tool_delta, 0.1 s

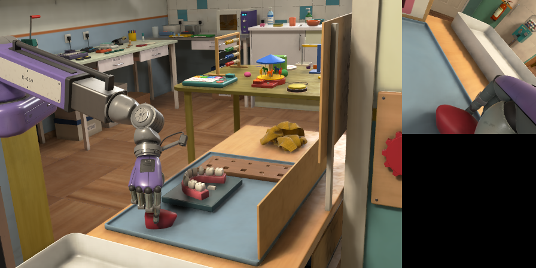R -130 501 995, 0 100 0, 1 0 -100, 18, tips 15 19 122, 15 69 123, 6 36 86, -9 31 78, -18 32 69. Base. Camera 539, -1 30 95, 100 5 0

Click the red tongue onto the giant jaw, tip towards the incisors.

R500500500500500500483t504538484i506461484m500498496r501499496l502499496 B500500500
